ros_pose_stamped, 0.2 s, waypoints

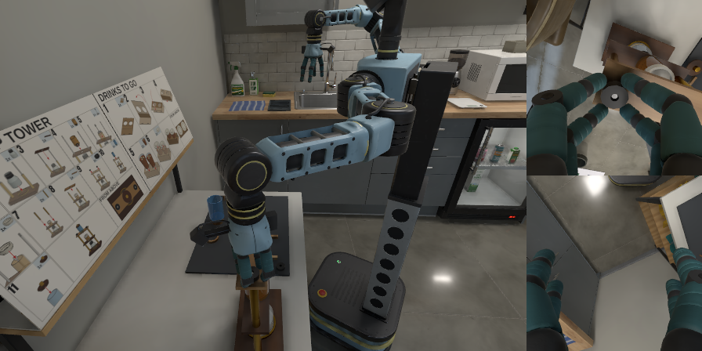R 378 -160 478, 0 0 -100, 0 100 0, 112, tips 19 -66 131, 19 66 131, -19 66 131, -19 -66 131. L 75 751 315, 0 -1 -100, 78 -63 0, 13, tips 19 14 131, 19 -15 131, -19 -14 131, -19 14 131. Base. Camera -142 1023 719, 49 -71 -50, -84 -54 -3
right_pose: {position: {x: 0.3781, y: -0.1599, z: 0.4784}, orientation: {x: 0.000, y: -1.000, z: 0.000, w: 0.001}}
right_gripper: {position: 0.1117}
right_thumb: {thumb_x: 0.0186, thumb_y: -0.0658, thumb_z: 0.1312}
right_index: {index_x: 0.0186, index_y: 0.0657, index_z: 0.1312}
right_middle: {middle_x: -0.0186, middle_y: 0.0657, middle_z: 0.1312}
right_ring: {ring_x: -0.0186, ring_y: -0.0657, ring_z: 0.1312}
left_pose: {position: {x: 0.0754, y: 0.7511, z: 0.3155}, orientation: {x: 0.902, y: 0.431, z: -0.003, w: 0.004}}
left_gripper: {position: 0.0132}
left_thumb: {thumb_x: 0.0187, thumb_y: 0.0142, thumb_z: 0.1311}
left_index: {index_x: 0.0186, index_y: -0.0153, index_z: 0.1310}
left_middle: {middle_x: -0.0186, middle_y: -0.0142, middle_z: 0.1313}
left_ring: {ring_x: -0.0186, ring_y: 0.0138, ring_z: 0.1310}
base: {forward: 0.0000, left: 0.0000, turn_left: 0.000}

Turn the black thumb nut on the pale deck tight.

right_pose: {position: {x: 0.3780, y: -0.1599, z: 0.4783}, orientation: {x: 0.000, y: -1.000, z: 0.000, w: 0.001}}
left_pose: {position: {x: 0.0756, y: 0.7513, z: 0.3155}, orientation: {x: 0.715, y: 0.699, z: -0.002, w: 0.000}}
left_gripper: {position: 0.0122}
left_thumb: {thumb_x: 0.0188, thumb_y: 0.0134, thumb_z: 0.1314}
left_index: {index_x: 0.0186, index_y: -0.0140, index_z: 0.1310}
left_middle: {middle_x: -0.0186, middle_y: -0.0145, middle_z: 0.1313}
left_ring: {ring_x: -0.0186, ring_y: 0.0134, ring_z: 0.1310}
base: {forward: 0.0001, left: 0.0000, turn_left: -0.001}
